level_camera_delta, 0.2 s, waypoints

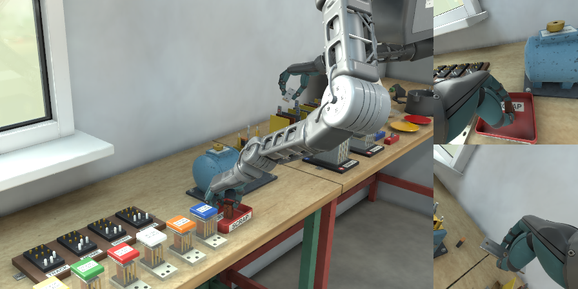R 257 457 1694, -32 93 18, -89 -36 29, 21, tips 15 24 125, 21 60 126, 4 60 127, -12 78 122. L 41 656 1245, 11 95 28, 98 -5 -21, 29, tips 15 -26 124, 22 -63 127, 4 -77 126, -12 -78 122. Base. Camera 707, 1 36 93, 100 -2 0

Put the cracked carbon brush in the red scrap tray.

R500500500500501499486t500513497i499492498m500493497r500500500 L500496500500500500521t500510501i499483499m500496500r500496500 B500501500
